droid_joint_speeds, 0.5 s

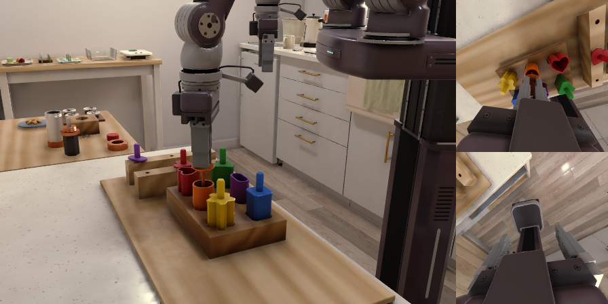R joints -22 9 21 135 0 16 22, 284 -98 241, 0 0 -100, 0 -100 0, 94. L joints 27 38 31 81 0 30 -35, 438 383 143, 0 -1 -100, -13 -99 1, 12. Torso joints 834. Base. Camera 406 1091 397, -2 -95 -32, -100 2 1

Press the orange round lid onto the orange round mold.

[0.00, 0.00, 0.00, 0.00, 0.00, 0.00, 0.00, 0.00, 0.00, 0.17, 0.03, -0.10, 0.00, -0.10, 0.00, 1.00, 0.000, 0.000, 0.000, 0.000]
